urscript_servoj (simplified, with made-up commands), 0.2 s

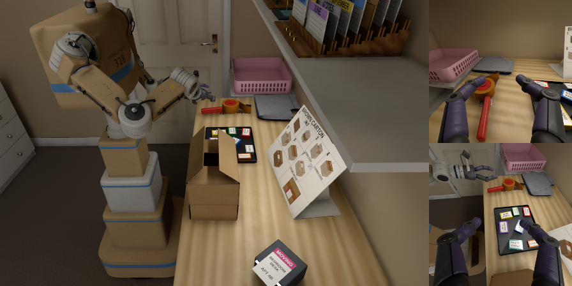R joints 55 35 -55 104 -61 -3 151, 408 -41 322, 14 77 -62, 99 -17 1, 70, tips 0 -44 146, 0 43 147. L joints -10 27 -47 102 57 -11 109, 420 311 202, 97 17 -17, 17 -98 0, 55, tips 0 36 146, 0 -35 147. Torso joints 675. Base. Camera 479 -1101 872, -2 80 -60, 100 0 -2
right: servoj([0.9648, 0.6069, -0.9516, 1.8081, -1.0589, -0.0573, 2.6406])
right: rq_move(112)
right: set_thumb([0.000, -0.044, 0.146])
right: set_index([0.000, 0.043, 0.147])
left: servoj([-0.1676, 0.4746, -0.8151, 1.7764, 0.9903, -0.1995, 1.8947])
left: rq_move(144)
left: set_thumb([0.000, 0.036, 0.146])
left: set_index([0.000, -0.035, 0.147])
set_torso([0.675])
set_base([0.000, 0.000, 0.0000])

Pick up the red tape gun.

right: servoj([0.9636, 0.6100, -0.9505, 1.8069, -1.0583, -0.0538, 2.6378])
right: rq_move(113)
left: servoj([-0.1663, 0.4713, -0.8162, 1.7761, 0.9916, -0.2001, 1.8904])
left: set_thumb([0.000, 0.037, 0.146])
set_base([-0.006, 0.035, 0.0011])
